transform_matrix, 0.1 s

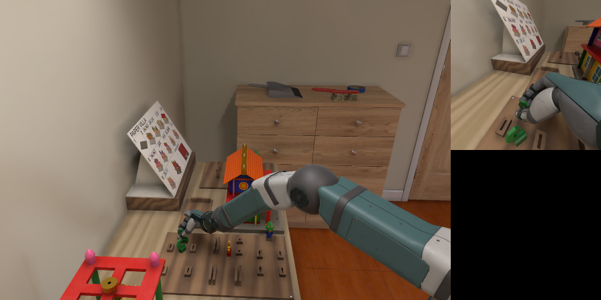R 82 -798 36, 50 -45 -74, -68 -73 -1, 15, tips 15 32 125, 21 60 126, 4 63 125. Base. Camera 545 -34 745, -59 -69 -42, -75 66 -1
matrix: 0.536 -0.683 0.496 0.082 -0.510 -0.730 -0.454 -0.798 0.672 -0.010 -0.740 0.036; gripper: 0.015; thumb: 0.015 0.032 0.125; index: 0.021 0.060 0.126; middle: 0.004 0.063 0.125
base: 0.000 0.000 0.000

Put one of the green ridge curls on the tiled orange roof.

matrix: 0.536 -0.684 0.495 0.082 -0.511 -0.729 -0.455 -0.798 0.672 -0.009 -0.741 0.036; gripper: 0.005; thumb: 0.015 0.037 0.125; index: 0.021 0.055 0.125; middle: 0.004 0.058 0.125
base: 0.000 0.000 -0.001
